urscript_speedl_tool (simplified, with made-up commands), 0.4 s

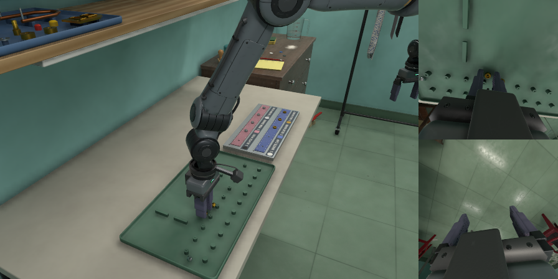R 840 551 1253, 0 100 0, 97 0 23, 94. L -18 603 627, 0 100 0, 45 0 89, 24. Base. Camera 627, 0 52 85, 100 1 0

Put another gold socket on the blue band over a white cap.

right: speedl(in_tool([0.000, 0.000, 0.000, 0.00, 0.00, 0.00]), a=5)
right: rq_move(0)
left: speedl(in_tool([0.000, -0.001, 0.010, 0.00, 0.00, 0.00]), a=5)
left: rq_move(190)
set_base([0.000, 0.000, 0.000])
